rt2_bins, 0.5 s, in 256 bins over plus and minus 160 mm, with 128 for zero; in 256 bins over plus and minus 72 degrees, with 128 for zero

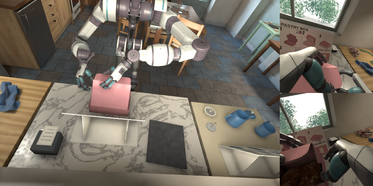R 616 -257 115, 44 60 -67, 86 -49 13, 44, tips 21 26 153, 30 90 155, 6 90 155. L 629 -156 217, -11 -73 -67, -99 2 15, 86, tips 21 -5 153, 30 -111 155, 6 -111 154. Base. Camera 1331 -30 917, -65 13 -75, 0 99 17

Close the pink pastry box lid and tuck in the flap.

0 129 128 115 128 128 128 161 128 128 128 128 128 128 128 128 128 133 130 129 128 123 128 70 128 128 128 128 128 128 128 128 128 128 128 128
